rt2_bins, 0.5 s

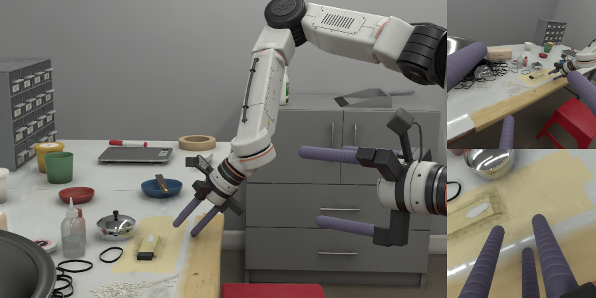R 562 -461 32, 52 -38 -76, -20 -93 32, 44. L 574 107 298, 42 -90 -7, -84 -42 34, 116. Camera 1077 820 544, -42 -88 -24, -90 43 0

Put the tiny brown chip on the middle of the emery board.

0 114 129 129 129 128 185 158 128 128 128 128 128 128 0
